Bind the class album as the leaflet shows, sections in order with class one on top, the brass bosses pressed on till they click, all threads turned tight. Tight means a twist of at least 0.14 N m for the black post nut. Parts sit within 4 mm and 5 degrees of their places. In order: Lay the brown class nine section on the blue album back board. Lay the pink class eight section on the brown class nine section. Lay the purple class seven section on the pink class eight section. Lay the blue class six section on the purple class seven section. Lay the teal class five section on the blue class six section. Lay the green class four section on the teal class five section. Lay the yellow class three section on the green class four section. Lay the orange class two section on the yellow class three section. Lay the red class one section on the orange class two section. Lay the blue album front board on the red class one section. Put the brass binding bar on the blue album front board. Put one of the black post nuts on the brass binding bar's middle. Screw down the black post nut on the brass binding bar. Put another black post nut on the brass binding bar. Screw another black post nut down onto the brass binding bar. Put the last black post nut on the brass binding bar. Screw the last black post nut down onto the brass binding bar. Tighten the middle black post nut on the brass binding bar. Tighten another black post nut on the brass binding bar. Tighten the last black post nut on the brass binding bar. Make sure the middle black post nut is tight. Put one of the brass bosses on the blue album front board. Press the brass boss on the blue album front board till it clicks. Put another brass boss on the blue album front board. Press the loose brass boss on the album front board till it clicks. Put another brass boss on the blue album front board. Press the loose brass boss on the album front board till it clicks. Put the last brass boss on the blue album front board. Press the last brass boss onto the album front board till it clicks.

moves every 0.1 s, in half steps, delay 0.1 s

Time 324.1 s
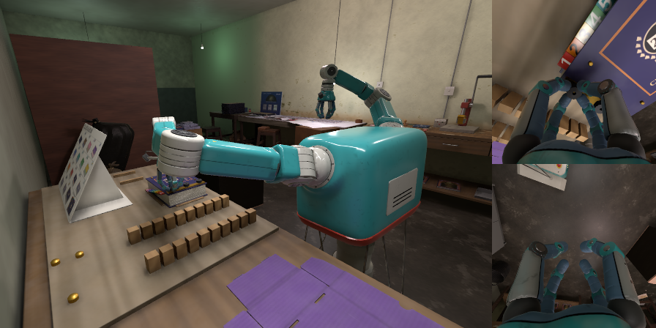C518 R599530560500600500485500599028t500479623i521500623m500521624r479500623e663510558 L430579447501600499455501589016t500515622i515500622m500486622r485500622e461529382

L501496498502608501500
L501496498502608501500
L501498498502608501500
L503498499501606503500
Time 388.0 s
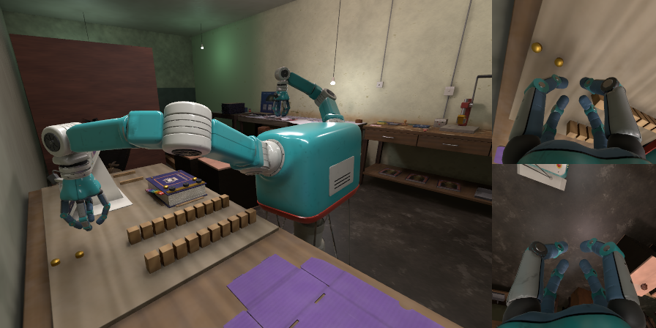C518 R547529591500600500471500596028t500479623i521500623m500521624r479500623e611510599 L396575382501600500463501593027t500521623i520500623m500480623r480500623e467515371

L474526483499540502500
L489526491500524500500
L497516497500512500500
hold
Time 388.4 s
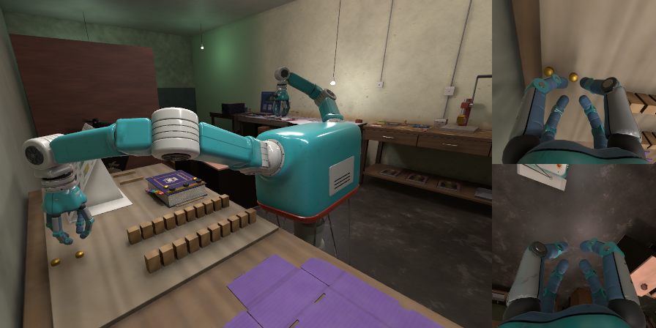C518 R547529591500600500471500596028t500479623i521500623m500521624r479500623e611510599 L390581378501600500494501600027t500521623i520500623m500480623r480500623e461518373

hold
hold
L505510498
L508524497
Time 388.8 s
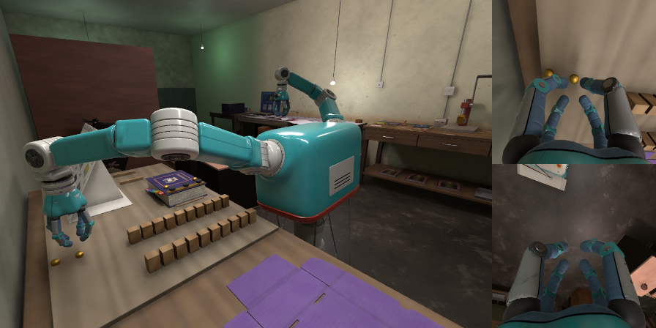C518 R547529591500600500471500596028t500479623i521500623m500521624r479500623e611510599 L390582378501600499495501600027t500521623i520500623m500480623r480500623e461518373

L508532497
L503534499
L500532500
L500526500t500496500i496500500m500504500r504500500
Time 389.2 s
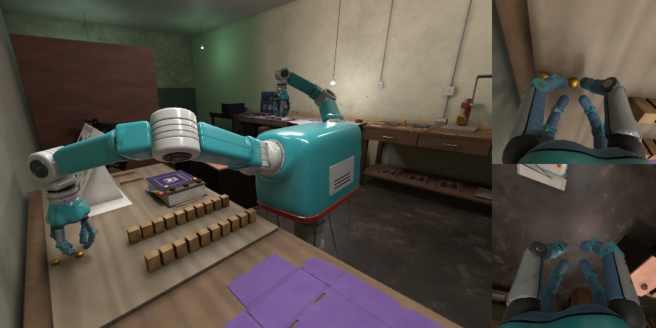C518 R547529591500600500471500596028t500479623i521500623m500521624r479500623e611510599 L391588378501600499495501600027t500521623i520500623m500480623r480500623e461518373

L503518499t500495500i495500500m500505500
L503510499t500495500i495500500m500505500r504500500
Lt500495500i495500500m500505500r505500500
L500504500t500495500i495500500m500505500r505500500
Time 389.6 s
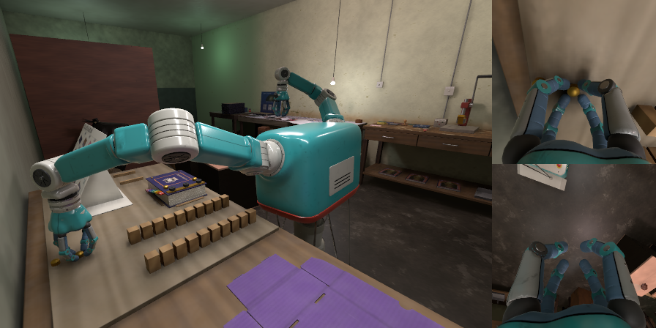C518 R547529591500600500471500596028t500479623i521500623m500521624r479500623e611510599 L391593378500600499495501600019t500516623i517500623m500483623r483500623e460519374

Lt500495500i494500500m500506500r505500500
Lt500499499i497500499m500503499r502500499
Lt500496497i492500496m500508496r507500496
Lt500492496i487500493m500513493r511500494
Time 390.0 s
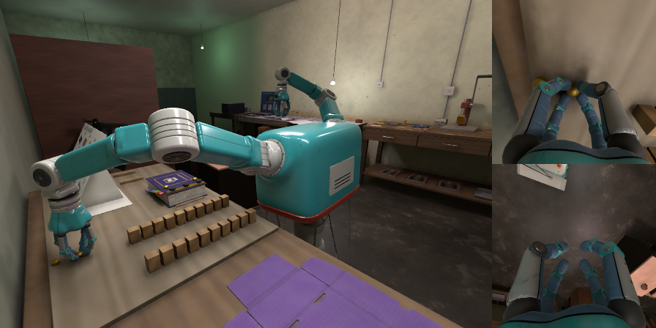C518 R547530591500600500471500596028t500479623i521500623m500521624r479500623e611510599 L391592377500600499495501600015t500513624i515500624m500484624r486500624e460519374

Lt500491495i486500492m500514492r513500493
Lm500513493
L502502501
L502498501
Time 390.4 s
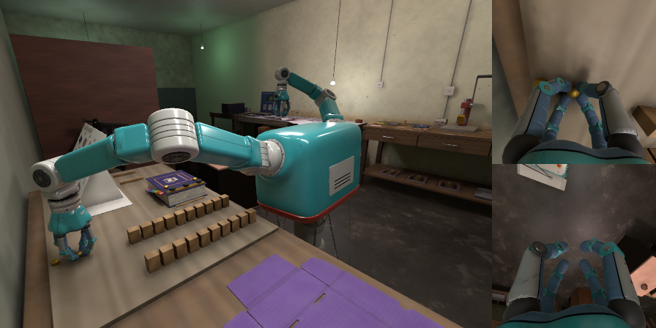C518 R547530591500600500471500596028t500479623i521500623m500521624r479500623e611510599 L391593377500600499495501600013t500512623i513500623m500486623r487500623e460519374

L502492501i487500494e504506495
L502482501
L503470499
L501456498500502500500
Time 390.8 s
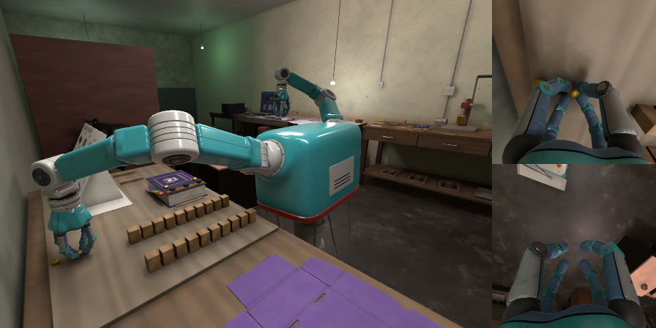C518 R547530591500600500471500596028t500479623i521500623m500521624r479500623e611510599 L391592378501600499496501600013t500512623i513500623m500486623r487500623e460519373

L500440500500506500500
L505418509500514500500
L513408521500522500500
L529426544500534500500
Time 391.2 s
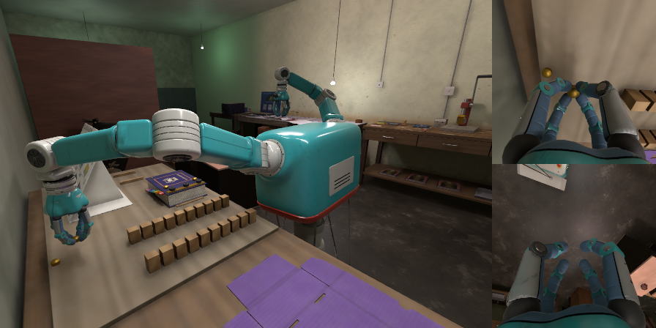C518 R547529591500600500471500596028t500479623i521500623m500521624r479500623e611510599 L391579378501600499501501600013t500512623i513500623m500486623r487500623e463518372

L545454570500546500500
L554478585500550500500e525500486
L558492591500552500500
L557498592501552498500
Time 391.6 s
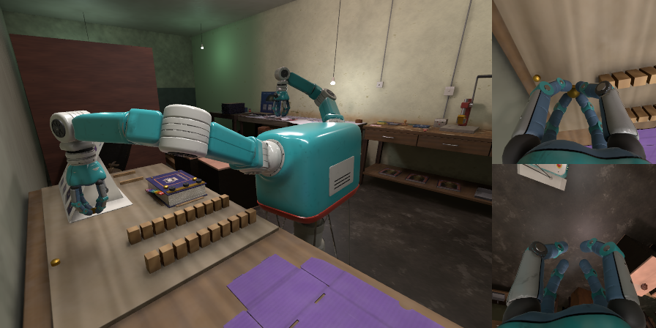C518 R547530591500600500471500596028t500479623i521500623m500521624r479500623e611510599 L399568392500600499531501595013t500512623i513500623m500486623r487500623e468516370

L557498592501550498500
L556498590503550499500
L556498590503550499500
L557498592501550498500e475510507
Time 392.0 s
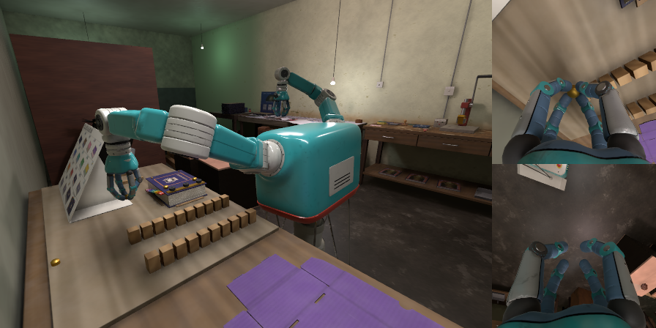C518 R547529591500600500471500596028t500479623i521500623m500521624r479500623e611510599 L411568412500600499564501577013t500512623i513500623m500486623r487500623e469516369

L555498594500552500500
L543498595500554500500
L525498597501556498500
L496498600503556499500
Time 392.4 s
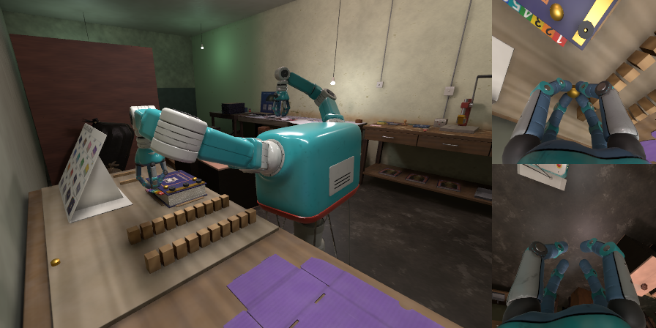C518 R547529591500600500471500596028t500479623i521500623m500521624r479500623e611510599 L422568432500600499588501547013t500512623i513500623m500486623r487500623e462518373

L469500597503554499500
L452500593501552498500
L446498590500552500500
L444498590502550501500
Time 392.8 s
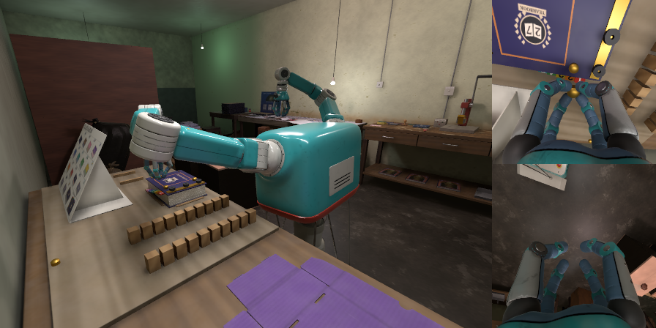C518 R547530591500600500471500596028t500479623i521500623m500521624r479500623e611510599 L417569454501600499600499507013t500512623i513500623m500486623r487500623e444521387

L443498591502550501500e443516591
L446498586502548501500i487501493m500512495r512501494
L451498577501544503500
L468510552501532503500
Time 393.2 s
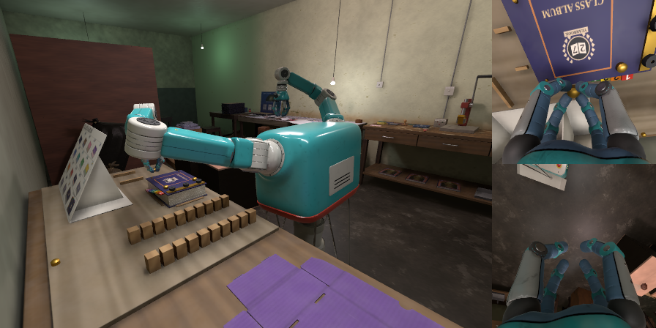C518 R547529591500600500471500596028t500479623i521500623m500521624r479500623e611510599 L405569473502600499596498470013t500512623i513500623m500486623r487500623e431525407

L482520529502520501500
L494514510502510501500
L499504502
hold
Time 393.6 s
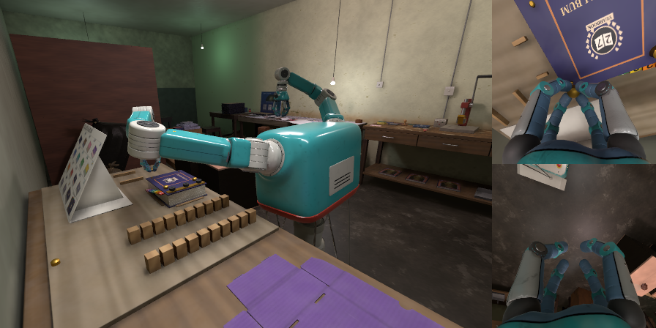C518 R547530591500600500471500596028t500479623i521500623m500521624r479500623e611510599 L400572481501600499589499455013t500512622i513500623m500486623r487500623e428528416

hold
L494508498
L489520500
L492524499
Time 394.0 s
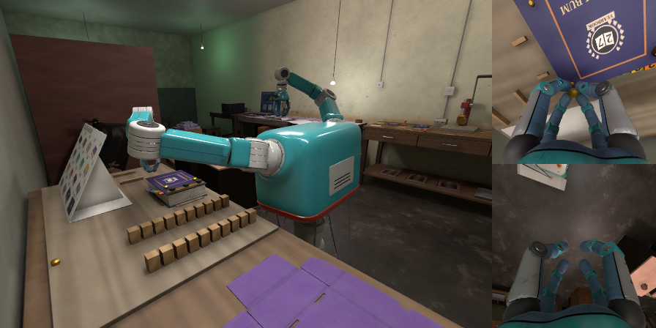C518 R547529591500600500471500596028t500479623i521500623m500521624r479500623e611510599 L399573481501600500589499454013t500512622i513500623m500486623r487500623e428528415

L498522499
L501516498
L503510499
L501508498
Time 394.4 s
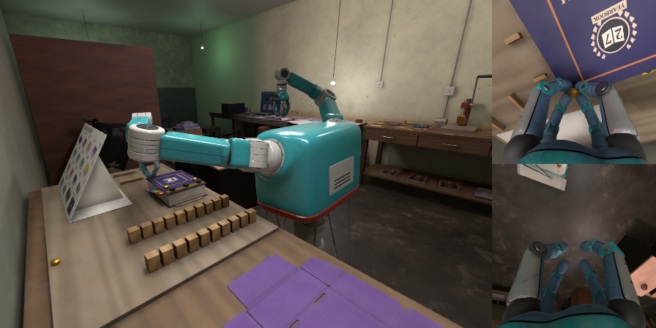C518 R547530591500600500471500596028t500479623i521500623m500521624r479500623e611510599 L398578481501600500589499454013t500512622i513500623m500486623r487500623e428530416

L501506498i487501493m500513493r512501494
L501504498
L501502498
L503502499
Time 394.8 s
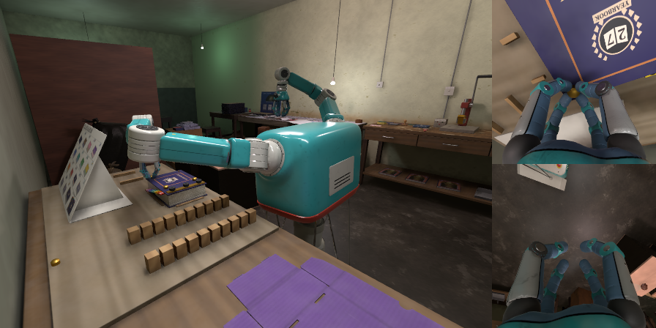C518 R547530591500600500471500596028t500479623i521500623m500521624r479500623e611510599 L398580481501600500589499454012t500512623i513500623m500486623r487500623e428531415

hold
L501502498
hold
Lt500494497i490501495m500509495r509501495
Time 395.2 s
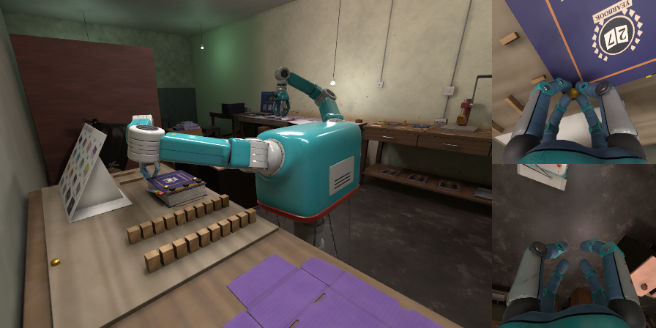C518 R547530591500600500471500596028t500479623i521500623m500521624r479500623e611510599 L398580481500600500589500454012t500512623i513500623m500486623r487500623e428531415

L501498498t500498499i497500499m500503499r503500499
L500496500t500501500i501500500m500499500r499500500
L500494500t500502500i502500500m500498500r498500500
L500492500t500502500i502500500m500498500r498500500
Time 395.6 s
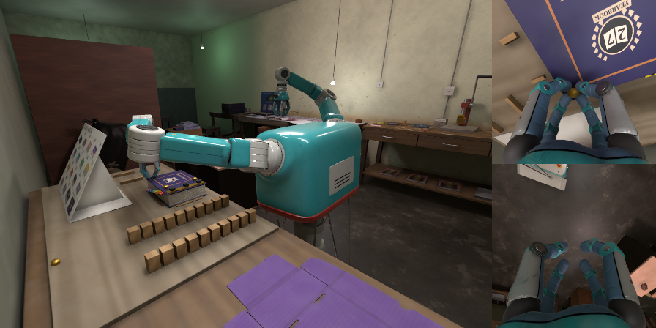C518 R547530591500600500471500596028t500479623i521500623m500521624r479500623e611510599 L398580481501600500589499454015t500513623i514500623m500485623r486500623e428531415

L501490498
L501490498
L501492498
Lt500501500r499500500
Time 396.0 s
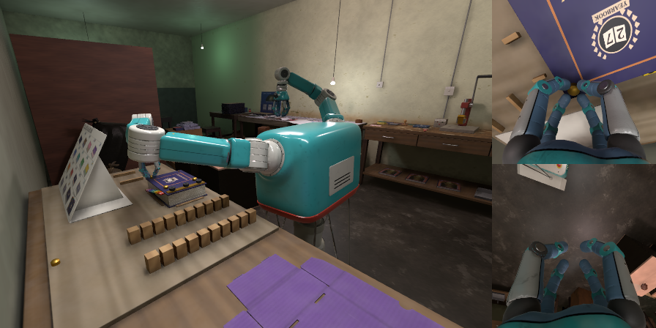C518 R547530591500600500471500596028t500479623i521500623m500521624r479500623e611510599 L398579481501600500589499454018t500515623i516500623m500484623r485500623e428530415

Li501500500
Lt500496500i496500500m500504500r504500500
Li495500500m500505500
Lt500495500i495500500m500505500
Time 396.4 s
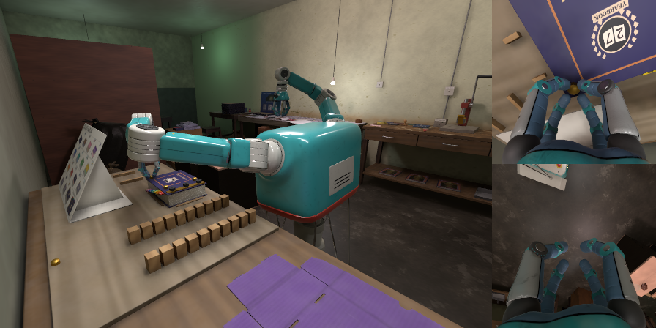C518 R547530591500600500471500596028t500479623i521500623m500521624r479500623e611510599 L398578481501600500589499454018t500515623i516500623m500484623r484500623e428530415

Lt500495500i494500500m500505500r505500500
Lt500501500i499500499m500501500r505500500
Lt500498499i496500498m500503499r502500499
Lt500493496i489500494m500510494r508500495
